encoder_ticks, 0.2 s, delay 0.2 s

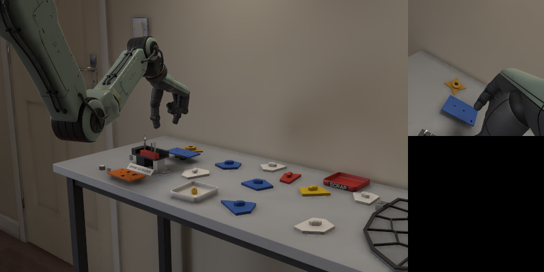R joints -23 25 93 -8 -80 26, 691 250 145, 2 15 -99, 100 -3 1, 35, tips 20 17 149, 20 89 150, 8 52 90, -14 48 79. Torso joints 680. Camera -401 -961 499, 70 68 -24, 69 -72 -1
1791,2330,3108,1952,1133,2340,35,20,17,149,20,89,150,8,52,90,-14,48,79,680

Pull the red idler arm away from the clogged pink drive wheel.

1803,2240,3229,1999,1121,2373,15,20,33,149,21,78,150,8,52,90,-14,49,80,680
